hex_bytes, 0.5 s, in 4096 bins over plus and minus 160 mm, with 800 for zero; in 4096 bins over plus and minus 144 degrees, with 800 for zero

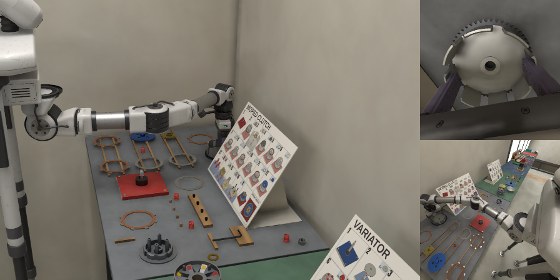R 70 861 1918, 0 100 -2, -14 2 99, 92. Base. Camera 903, 1 40 92, 100 -3 0

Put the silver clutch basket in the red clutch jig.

C895FA6417FA800812209800800800
